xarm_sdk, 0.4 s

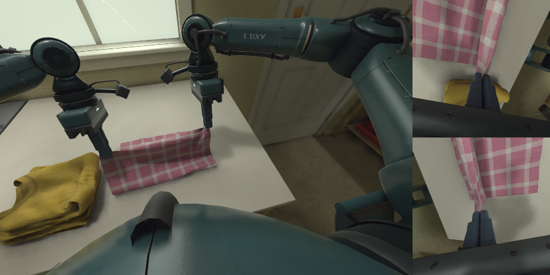R 418 -100 926, -28 -2 -96, 96 7 -28, 1. L 390 167 912, -33 -3 -94, -94 -7 33, 2. Base. Head -14 48. Camera 106 -19 1228, 64 -16 -75, -24 -97 0
right.set_servo_cartesian([417.8, -99.9, 926.3, -163.4, -0.1, 94.3])
right.set_gripper_position(11)
left.set_servo_cartesian([389.7, 166.8, 911.9, 160.7, -0.1, -85.8])
left.set_gripper_position(18)
base.move(0.0, 0.0, 0.0)
head.move(-13.8, 48.5)

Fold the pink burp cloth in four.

right.set_servo_cartesian([453.5, -92.8, 895.1, -159.1, -0.1, 94.8])
right.set_gripper_position(0)
left.set_servo_cartesian([421.5, 173.5, 885.6, 155.0, 0.3, -85.2])
left.set_gripper_position(0)
base.move(-0.1, 0.0, 0.0)
